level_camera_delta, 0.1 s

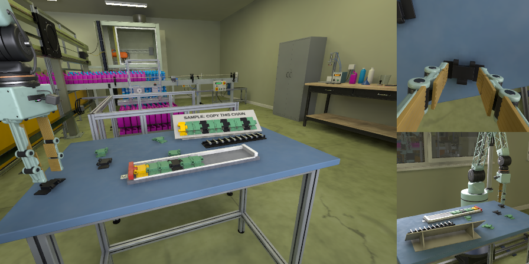R -456 262 491, 3 100 1, -2 1 -100, 52. Camera 324, -1 31 95, 100 3 0

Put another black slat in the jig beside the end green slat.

R497501499499498503500
